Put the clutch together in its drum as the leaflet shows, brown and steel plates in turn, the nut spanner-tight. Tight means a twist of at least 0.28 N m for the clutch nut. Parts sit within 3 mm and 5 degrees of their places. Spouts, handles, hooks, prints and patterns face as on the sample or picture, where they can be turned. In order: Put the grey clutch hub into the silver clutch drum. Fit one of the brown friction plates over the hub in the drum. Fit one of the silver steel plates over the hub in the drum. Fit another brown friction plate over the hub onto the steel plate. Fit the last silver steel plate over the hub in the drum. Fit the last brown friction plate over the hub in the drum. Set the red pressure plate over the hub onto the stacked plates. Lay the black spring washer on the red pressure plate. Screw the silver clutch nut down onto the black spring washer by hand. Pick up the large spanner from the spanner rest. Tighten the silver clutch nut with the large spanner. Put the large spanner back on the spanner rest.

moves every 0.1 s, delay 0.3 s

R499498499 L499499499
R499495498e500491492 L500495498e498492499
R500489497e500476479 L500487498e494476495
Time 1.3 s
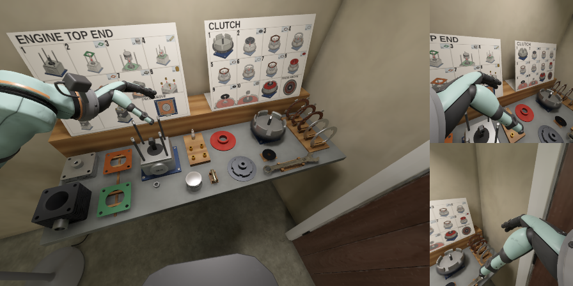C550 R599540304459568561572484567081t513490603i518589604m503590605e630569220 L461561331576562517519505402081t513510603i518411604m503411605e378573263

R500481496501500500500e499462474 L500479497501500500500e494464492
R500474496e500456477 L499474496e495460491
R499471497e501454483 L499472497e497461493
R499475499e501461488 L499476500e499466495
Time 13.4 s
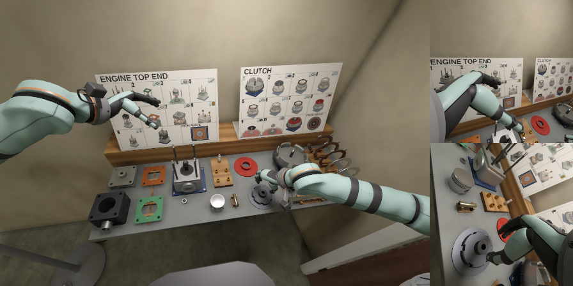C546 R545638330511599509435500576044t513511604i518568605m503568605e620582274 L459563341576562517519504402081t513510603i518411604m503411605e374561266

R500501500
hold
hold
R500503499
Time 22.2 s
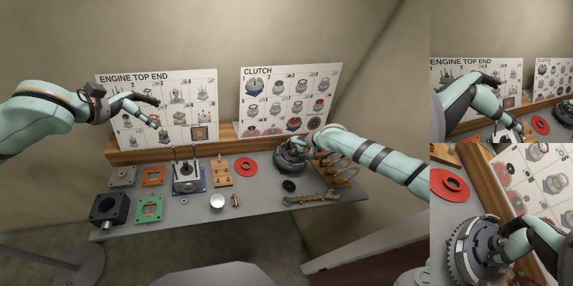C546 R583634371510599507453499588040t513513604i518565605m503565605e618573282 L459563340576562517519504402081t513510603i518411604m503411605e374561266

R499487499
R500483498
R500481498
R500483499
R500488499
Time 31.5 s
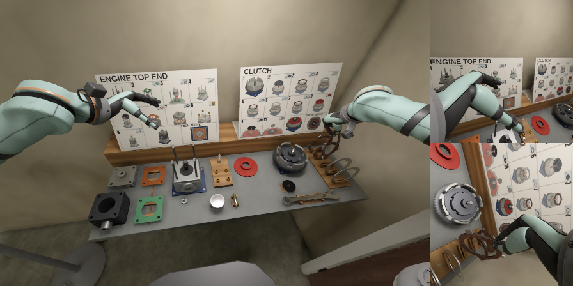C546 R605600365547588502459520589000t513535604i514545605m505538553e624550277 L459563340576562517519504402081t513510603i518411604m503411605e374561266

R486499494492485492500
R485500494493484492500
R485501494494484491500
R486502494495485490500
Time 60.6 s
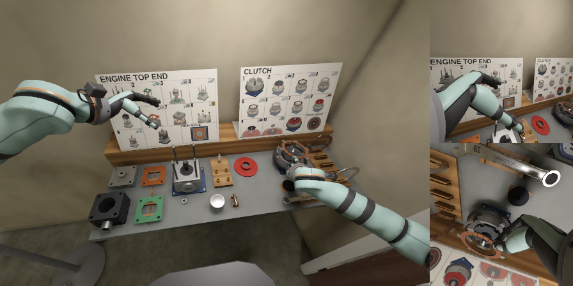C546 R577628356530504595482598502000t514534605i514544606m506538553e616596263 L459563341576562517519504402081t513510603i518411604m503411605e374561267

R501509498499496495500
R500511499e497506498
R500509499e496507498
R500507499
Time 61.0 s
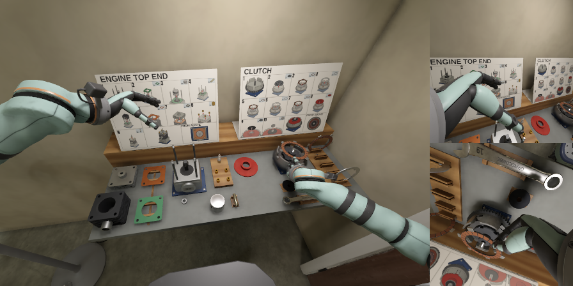C546 R577629356528504596485599500000t514534605i514544606m506538553e616596263 L459563341576562517519504402081t513510603i518411604m503411605e374561266

R500506499
R500505498t501509497i501491497
Rt500503499i500497499
R499498499t500499500i500501500
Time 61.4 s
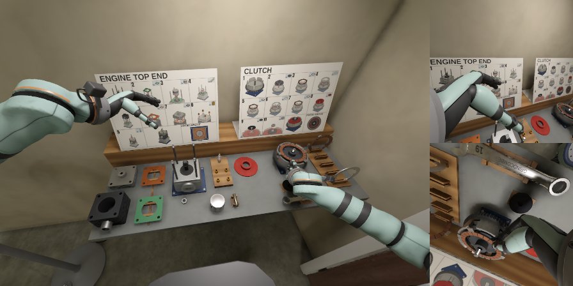C546 R577633356525504597488599499000t514534605i514544606m506538553e615597262 L459563340576562517519504402081t513510603i518411604m503411605e374561266

R499496499t500499500i500501500
Rt500498500i500502500
R500497499t500498500i500502500
Rt500495500i499506500m500500501
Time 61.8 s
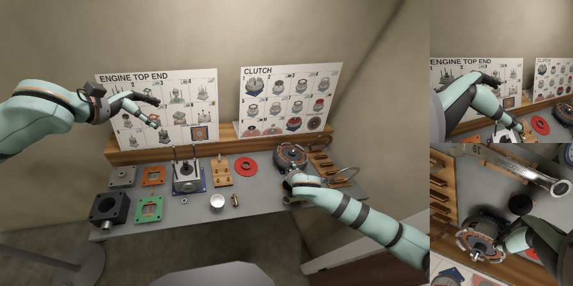C546 R577635356525504597488599499000t513533605i514545606m506538553e615598262 L459563340576562517519504402081t513510603i518411604m503411605e374561266

Rm500501503
Rm500499506
Ri500503500m500497505
R499499497i500504500m500499505
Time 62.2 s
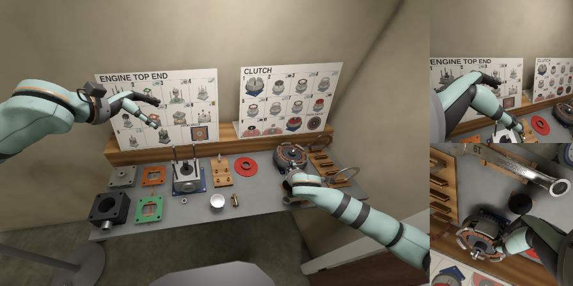C546 R577635356525504597488599499000t513531605i514547606m506538553e615598262 L459563340576562517519504402081t513510603i518411604m503411605e374561266

R497499491m500499503
R495497487500501501500t500498500i499505500m499501503
R495489488502505505500t500496500i499507500
R495481491504509509500i500503500
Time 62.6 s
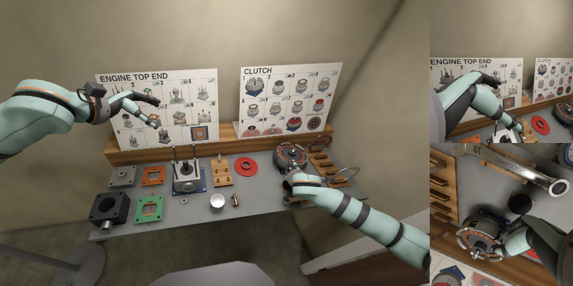C546 R577635356525504597488599499003t513527605i513549605m506536559e615598262 L459563341576562517519504402081t513510603i518411604m503411605e374561267

R496477494505512511500i500501500m500500501
R499478496505513512500
R502481498505512513500
R506486498505512513500
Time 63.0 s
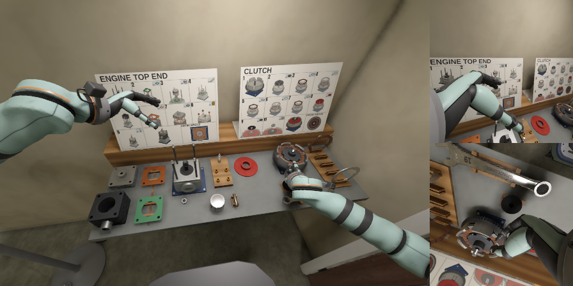C546 R575631351532504595481598503010t513524605i513556605m505537562e614600259 L459563340576562517519504402081t513510603i518411604m503411605e374561267

R509490498506513512500
R511492498506513512500
R511493498505512513500
R511493499505512513500
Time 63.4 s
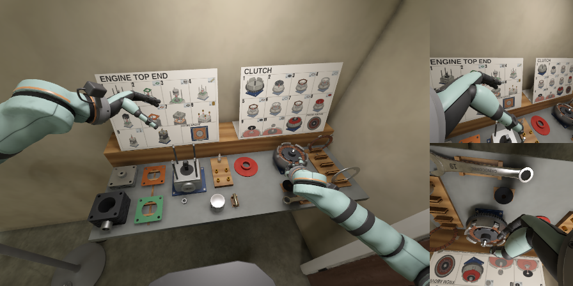C546 R577623349548505587463592515010t513523605i513555605m505537563e611604256 L459563341576562517519504402081t513510603i518411604m503411605e374561267

R512493499505513512500
R512493498505513512500
R512492498505512512500
R512492498505512512500
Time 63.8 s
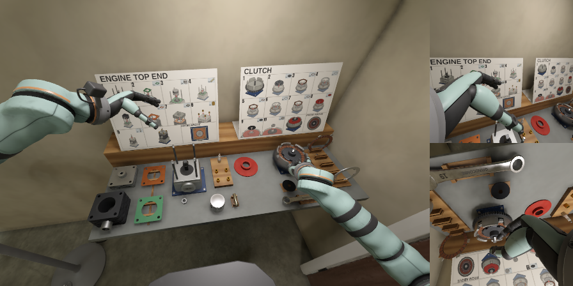C546 R581621349561509578452583528010t513523605i513555605m505537563e608608253 L459563341576562517519504402081t513510603i518411604m503411605e374561267

R511493498505513513500
R511493499505513513500e485511498
R512493499505512512500
R512494498506512512500
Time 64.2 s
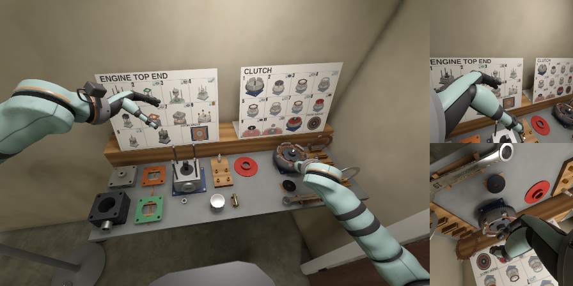C546 R588618348574518565443568546010t513523605i513555605m505537563e604612251 L459563341576562517519504402081t513510603i518411604m503411605e374561267

R512495498506513512500
R512495498505513512500
R512496499505512512500
R513496499505512512500
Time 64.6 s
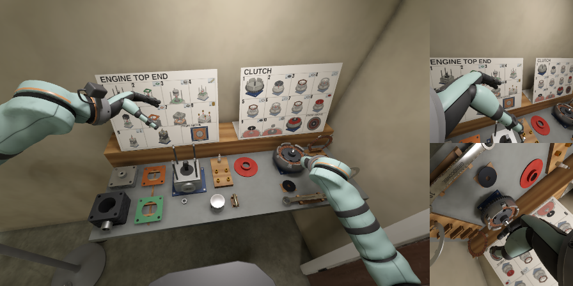C546 R594617348580529552441552562010t513523605i513555605m505537563e598616251 L459563341576562517519504402081t513510603i518411604m503411605e374562267

R513497498505512513500
R512498498505512513500
R512498498505513512500
R513498498505513512500
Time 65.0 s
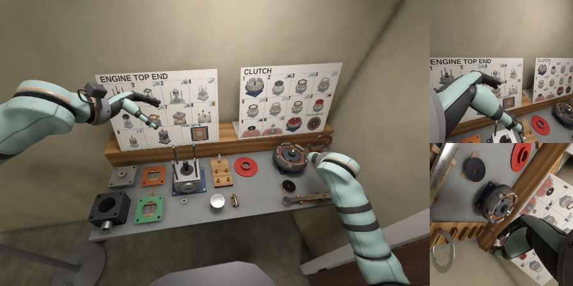C546 R599616347582540540445538574010t513523605i513555605m505537563e593619252 L459563341576562517519504402081t513510603i518411604m503411605e374561267

R513499498505512512500
R513499498505512512500
R513499498505513513500
R513499498505513513500
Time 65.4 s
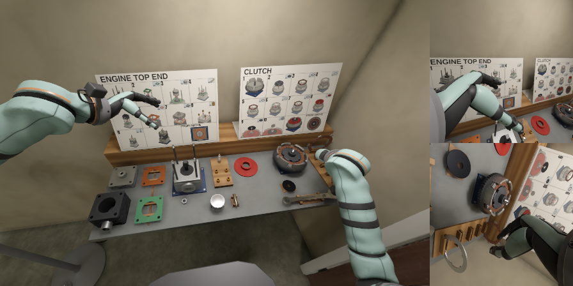C546 R605616346579556526456520588010t513523605i513555605m505537563e588621253 L459563341576562517519504402081t513510603i518411604m503411605e374561267

R513499498505512512500
R513499497505512512500
R513499497505512512500
R513500498504512512500
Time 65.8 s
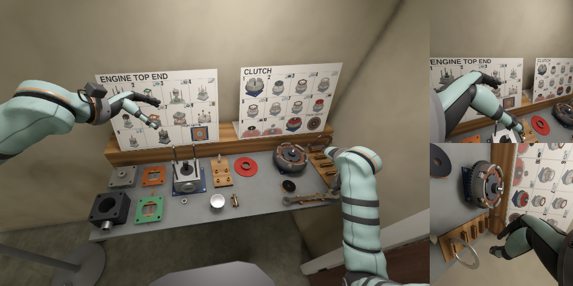C546 R611617345570569516472506596010t513523605i513555605m505537563e584623256 L459563341576562517519504402081t513510603i518411604m503411605e374561267

R512504499504512512500
R512508499505512511500
R511511500503507507500
R509513500501503503500
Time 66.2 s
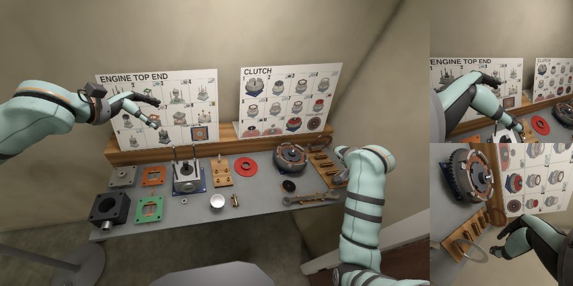C546 R616618345558581510490495599010t513523605i513555605m505537563e580623260 L459563341576562517519504402081t513510603i518411604m503411605e374561267

R509513500
R508513500
R507512500
R506509499
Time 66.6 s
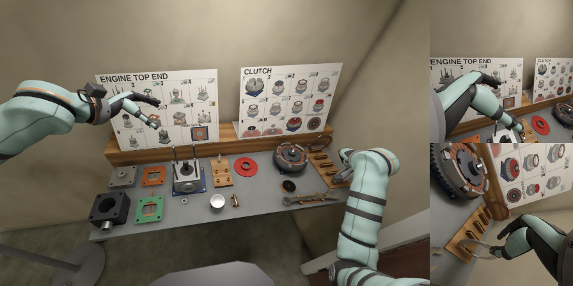C546 R621623345549587507502491600010t513523605i513555605m505537563e579623260 L459563341576562517519504402081t513510603i518411604m503411605e374561266

R503504499
R501500499
hold
hold
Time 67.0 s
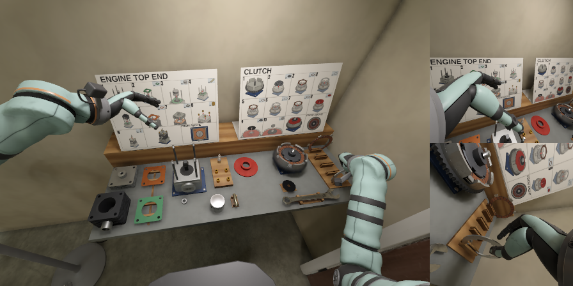C546 R624628345549587507503491600010t513523605i513555605m505537563e581623258 L459563341576562517519504402081t513510603i518411604m503411605e374561267

R500498500
R501499501500499499500t500505500i500498500
Rt500507500i500495500
hold
Rt500506499i500495500
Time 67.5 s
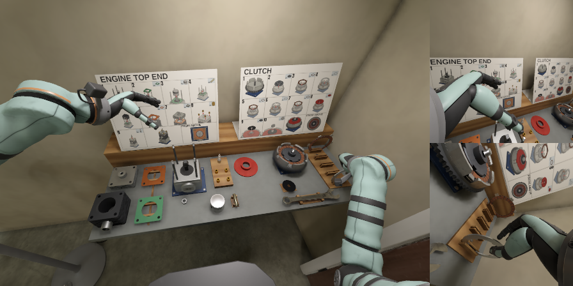C546 R624629346549587507502491600010t513523605i513555605m505537563e581623258 L459563341576562517519504402081t513510603i518411604m503411605e374561267

Rt500506499i501495500
Rt500505500i501495500
Ri501495500
Rt499504500i500495500
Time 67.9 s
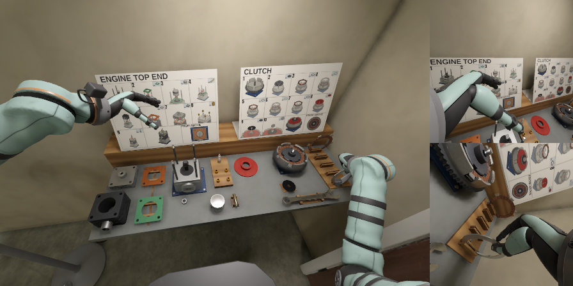C546 R624629346550586507501491600000t513531605i513550605m505537563e581623258 L459563341576562517519504402081t513510603i518411604m503411605e374561267

Rt500501499i500498499
Rt501505498i501495498m500500499
Rt502509496i502490495m500500497
Rt502513495
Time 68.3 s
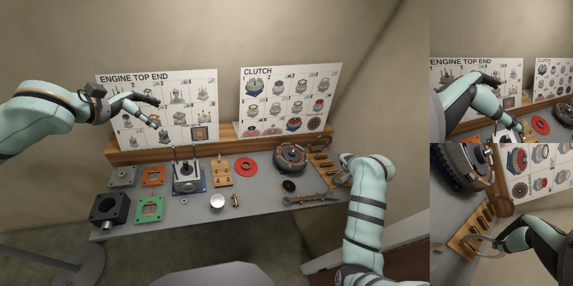C546 R624629346550586507501491600000t512534605i514546606m505537563e581623258 L459563341576562517519504402081t513510603i518411604m503411605e374561267

Ri501492496m500500497
Rt501513496i501489496m500500497
R499497499i502488496
R498490499
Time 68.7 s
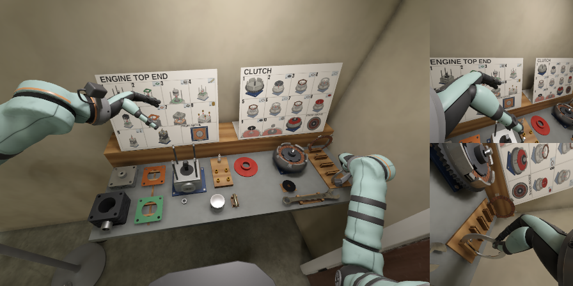C546 R624629346550586507501491600000t513535604i514544605m505537560e581623258 L459563341576562517519504402081t513510603i518411604m503411605e374561267

R495483499t502511496m500500497
R492475498499498501500
R490468497497495501500
R488468497493491501500m500500498
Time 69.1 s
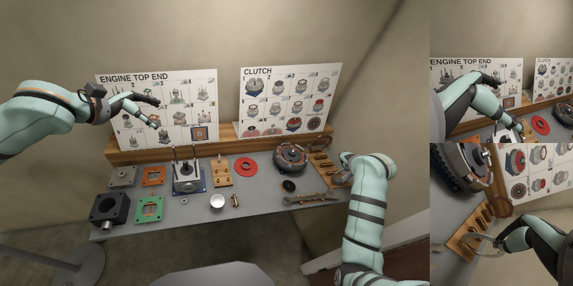C546 R624628346550586507501491600000t512536604i514545606m505537557e581623258 L459563341576562517519504402081t513510603i518411604m503411605e374561267

R487471498490487502500
R488473499489485503500
R487476499489485502500t502511496m500501499
R487479500489485500500e496487531
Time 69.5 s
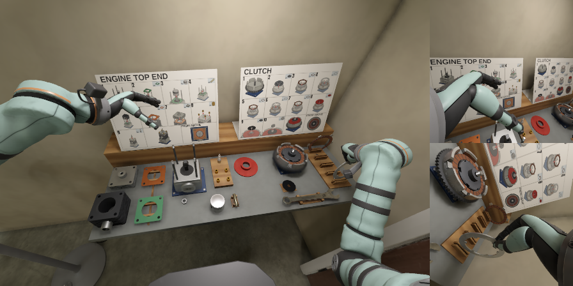C546 R620616345548587507494496600000t513536604i515545606m505537555e582621265 L459563341576562517519504402081t513510603i518411604m503411605e374561267

R486482502489485498500
R485487504489485496500
R485491505490485495500
R485494506490485494500
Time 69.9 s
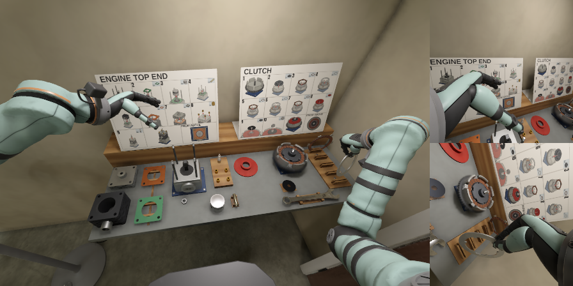C546 R613605345546589502468514594000t513536604i515545606m505538553e582615278 L459563340576562517519504402081t513510603i518411604m503411605e374561266

R485495506491485494500
R485495506492485493500e503493508
R484496506492485492500e524491497
R485497505493486492500e532490493
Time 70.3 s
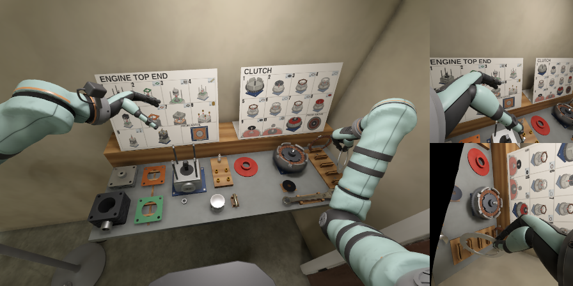C546 R607602348553585500449531580000t513536604i515545606m505538553e579611287 L459563340576562517519504402081t513510603i518411604m503411605e374561266

R485499503494486491500e528489494
R485500504495485491500e523489496
R485501504496485491500e519489498
R485501504496485490500e517489499
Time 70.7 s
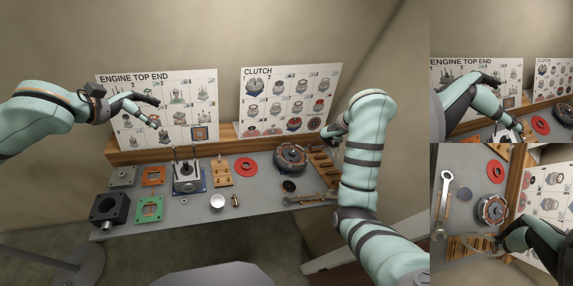C546 R601601351562579503439545565000t513536604i515545606m505538553e586607287 L459563340576562517519504402081t513510603i518411604m503411605e374561266

R485501504497485490500t503511496e516488500
R487502503498485490500e514488499
R490503502498484490500e512491498
R491504500499485490500e505498496
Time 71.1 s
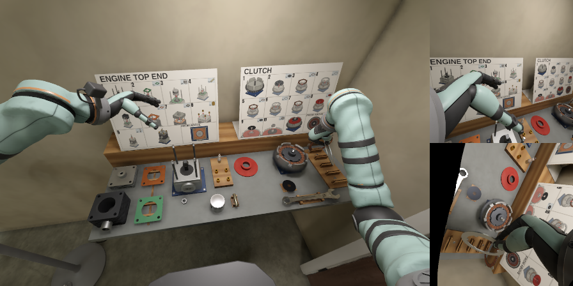C546 R595602353572568513435560547000t513536604i515545606m505538553e595602286 L459563340576562517519504402081t513510603i518411604m503411605e374561266

R492506499500485489500e500505495
R493506499501485489500
R494507499501485489500
R494507499501485489500
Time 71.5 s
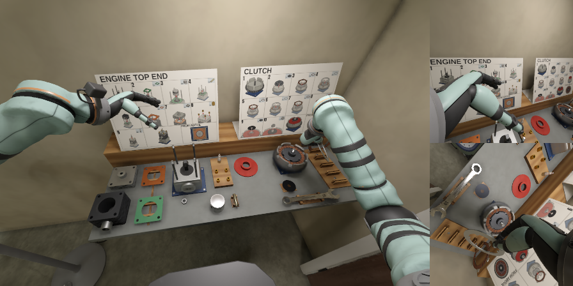C546 R590604355577557528437571530000t514536605i515545606m505538553e600599285 L459563340576562517519504402081t513510603i518411604m503411605e374561266

R494507499501485489500
R495509499502485489500
R495510499502485489500e504505487
R495510499502485489500e504504487
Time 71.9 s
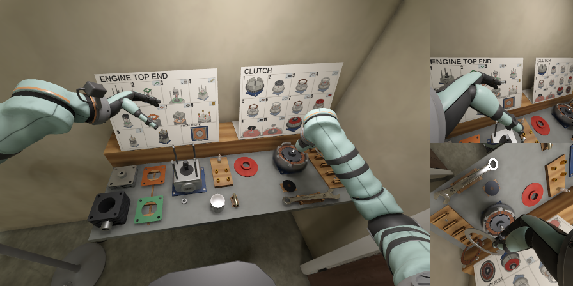C546 R587607356577543547445582517000t514536605i515545606m505538553e601601281 L459563340576562517519504402081t513510603i518411604m503411605e374561266

R494510499502485489500e509499488
R494511499502485489500
R495512499502485489500
R496512499502485489500
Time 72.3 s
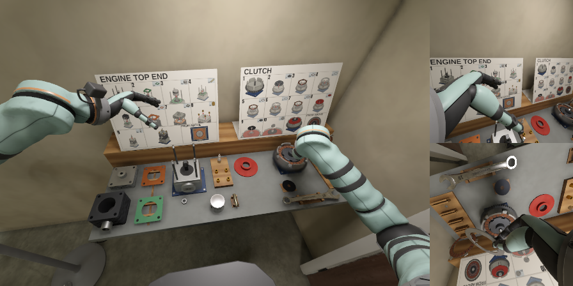C546 R584612357569527568458591507000t514536605i515545606m505538553e604603276 L459563340576562517519504402081t513510603i518411604m503411605e374561266

R496512499503485490500
R496512499504485490500
R496513499505485490500
R496514499506485491500
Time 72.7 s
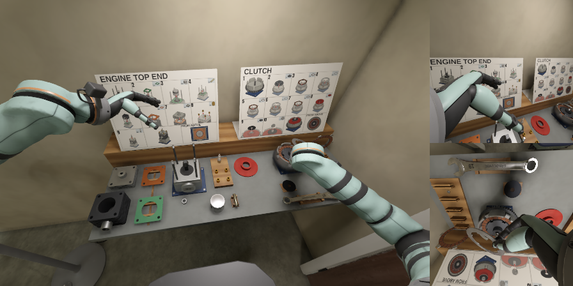C546 R581618357555513583474596502000t514536605i515545606m505538553e609600271 L459563340576562517519504402081t513510603i518411604m503411605e374561266

R497513500506485492500
R498510500505488494500
R498506499503493496500
R499502499502496498500
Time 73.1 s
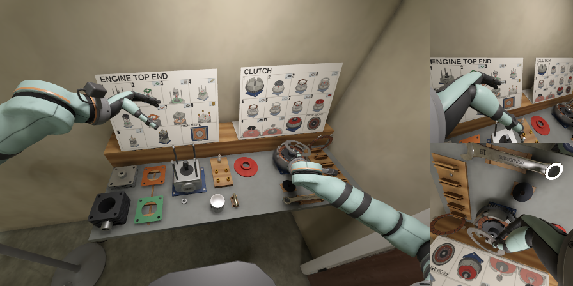C546 R579624358535499594487599505000t514536605i515545606m505538553e614596267 L459563341576562517519504402081t513510603i518411604m503411605e374561266

R500499499
hold
hold
R498504499498503499500
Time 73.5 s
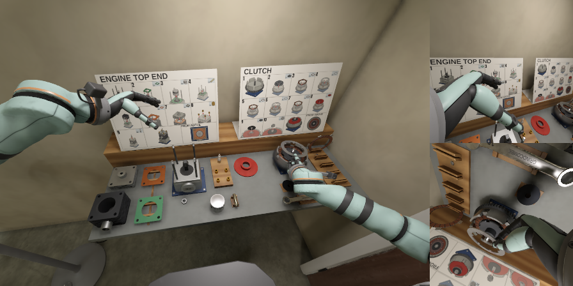C546 R578626358526494596492599509000t514536605i515545606m505538553e616594264 L459563341576562517519504402081t513510603i518411604m503411605e374561266

R497510498497506498500
R498510498498504498500
R499507499
R500506499
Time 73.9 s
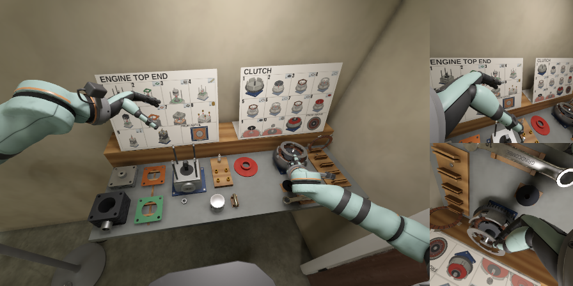C546 R578627358527495596493599508000t514536605i515545606m505538553e616595265 L459563341576562517519504402081t513510603i518411604m503411605e374561267

R500505498t501509497i501490496
Rt500503499i500497499
R500498499t500499500i500501500
R500497499t500499500i500502500
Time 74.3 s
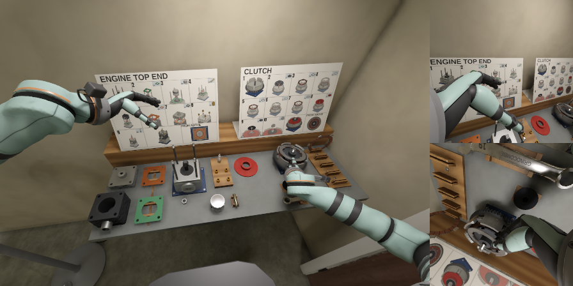C546 R578632358530496595495600506000t514535605i515545606m505538553e613598265 L459563340576562517519504402081t513510603i518411604m503411605e374561266

R500496499t500498500i500502500
Rt500498500i500502500
Rt500494500i499505500m500500501
Rm500501503
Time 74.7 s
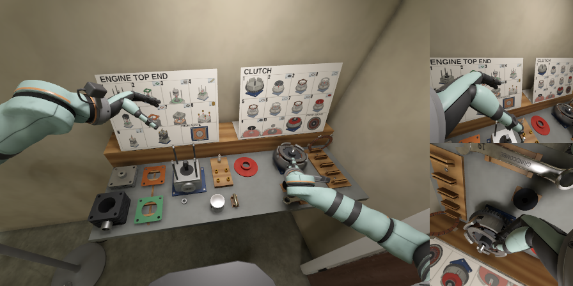C546 R578632358530496595495600506000t514534605i515547606m505538553e613599265 L459563341576562517519504402081t513510603i518411604m503411605e374561266

Ri499503499m500499506
Rt499498500i498503500m500497505
R499499498i498504500m500499505
R497499492m500499503
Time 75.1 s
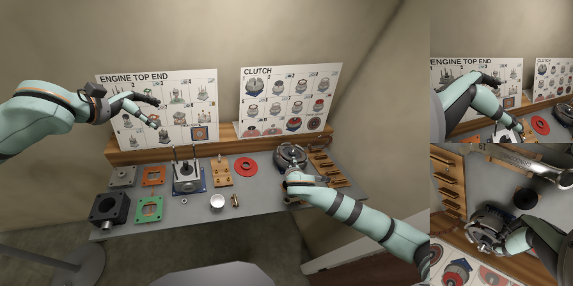C546 R578632358530496595495600506003t514529605i514550606m505538555e613598265 L459563341576562517519504402081t513510603i518411604m503411605e374561267

R495498487501501501500t500498500i499505500
R494490487503505505500t500496500i499507500m500500502
R495481491504509509500i500503500
R496478494505510512500i500501500
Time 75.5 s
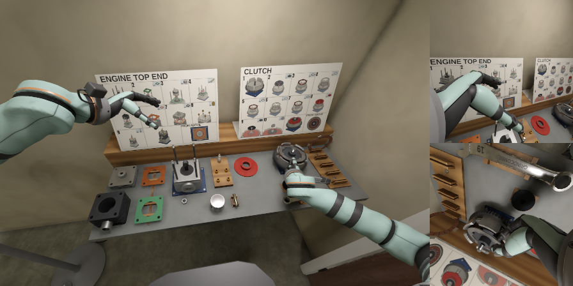C546 R577632357530496595495600506004t513528605i513552605m505536560e613599264 L459563341576562517519504402081t513510603i518411604m503411605e374561267

R498478498506511513500i500498500
R501482502506512513500
R504486505506512513500i500499500
R506490508506512513500
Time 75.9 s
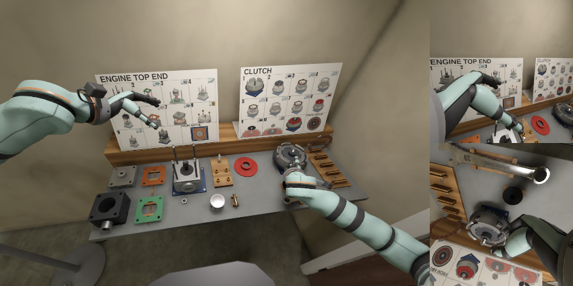C546 R575625352543496590481597514010t513524605i513557605m505536562e611602261 L459563341576562517519504402081t513510603i518411604m503411605e374561267

R508494510505512513500
R510495510505511513500
R510494510506511513500
R509494510506512513500
